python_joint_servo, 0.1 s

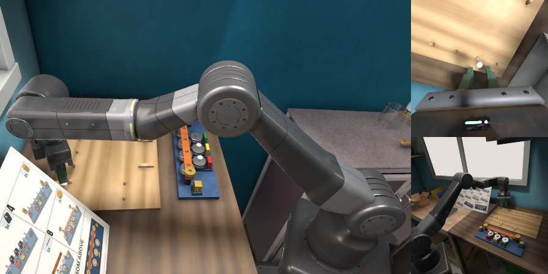R joints -20 66 33 0 81 -34, 761 189 912, 0 0 -100, -82 58 0, 28. Torso joints 443. Base. Camera 335 555 1509, 18 -75 -64, -92 -36 17
arm.servo_j([-0.353, 1.156, 0.570, 0.002, 1.415, -0.601])
arm.gripper.move(0.028)
torso.move(0.443)
base.move(0.000, 0.000, 0.000)

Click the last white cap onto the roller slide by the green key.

arm.servo_j([-0.352, 1.175, 0.592, 0.002, 1.375, -0.601])
